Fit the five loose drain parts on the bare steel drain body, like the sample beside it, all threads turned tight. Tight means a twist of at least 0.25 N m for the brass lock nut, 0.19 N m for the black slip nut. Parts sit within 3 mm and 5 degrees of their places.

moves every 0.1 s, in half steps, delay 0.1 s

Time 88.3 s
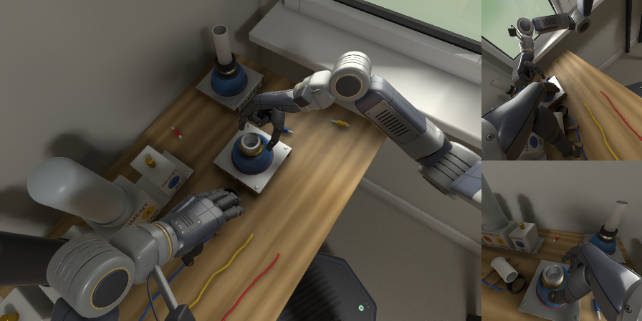C566 R498635325461581457426500567040t515509625i515585626m506543575r490541566l479539559e598633299 L479625268504600498431501428096t515519619i521387620m504387621r488386618l472389598e431612190

R488498486t500509500i500490500
R492500490t500509500i500488500
Rt500509500i500495500
Rt500498499i500498499
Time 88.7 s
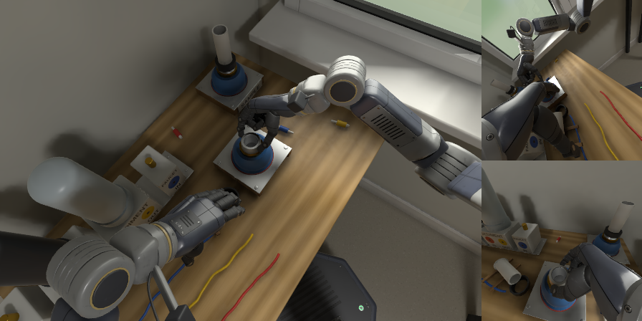C566 R496635323461581457426500567027t515517625i515575626m506543575r490541566l479539559e597633299 L479625268504600498431501428096t515519619i521387620m504387621r488386618l472389598e431612190

Rt501507499i501489498m500500498r500500499
R502498500500502500500t501516496i502480495m501500497r500500497l500500497
R504498498500516500500t502524495i503474493m501500497
R506498496500530500500m500500497r500500497
R506498496500536500500t503525494i503475493m500500497r500500497l501501498
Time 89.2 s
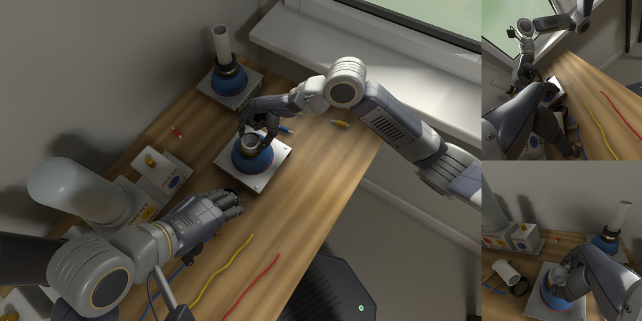C566 R496635323458581460431500573025t514518624i515573625m507543572r490540563l479539557e597635296 L479625268504600498431501428096t515519619i521387620m504387621r488386618l472389598e431612190

R506498496502534500500t505524495i503474493m500500497l501501498
R504498496502522502500m500500497r500500497l501501498
Rt509522495m500500497l500500498
Rm500500497r500501497l500500498
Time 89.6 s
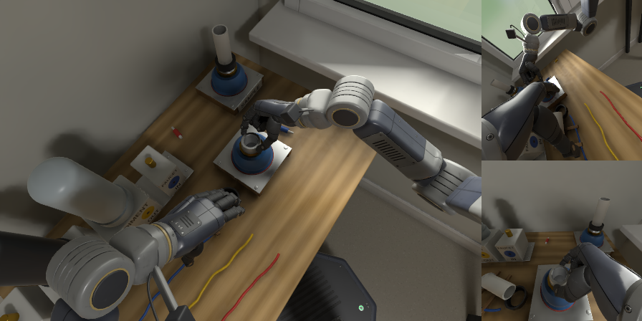C566 R496634323451581469446500584024t510519624i516574626m506543568r490541560l479540554e596638292 L479625268504600498431502428096t515519619i521387620m504387621r488386618l472389598e431612190

R502500500500502500500
R502500498500504500500t510523495m500500497r500501498l500501498
R502500498500512500500
R504500496500520500500
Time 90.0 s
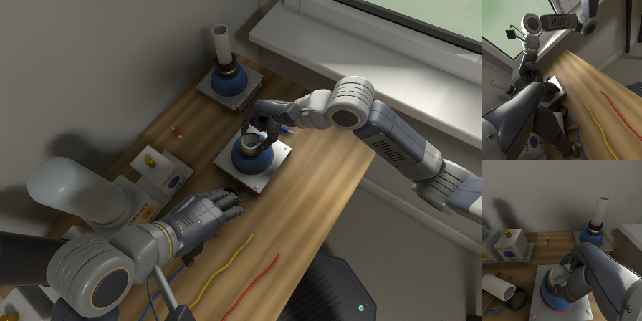C566 R496634323451581469447500585025t511519623i516573626m506544564r490541557l478541552e596638291 L479625268504600498431501428096t515519619i521387620m504387621r488386618l472389598e431612190

R504500496500524500500t511523495m500501499r499501499l500501499
R502500496502524500500
R502500496502516500500
Rt512524495m500501500r500501499e502500498
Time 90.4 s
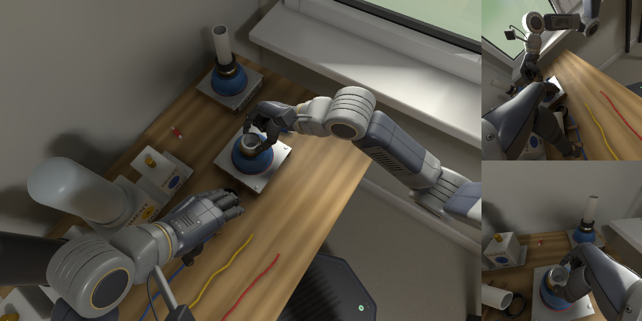C566 R497634323447582477459500591025t511519624i516573626m506544563r490542556l478542551e595640289 L479625268504600498431501428096t515519619i521387620m504387621r488386618l472389598e431612190

R498500496
hold
R498500494500504502500
R498500494500514502500t513524495
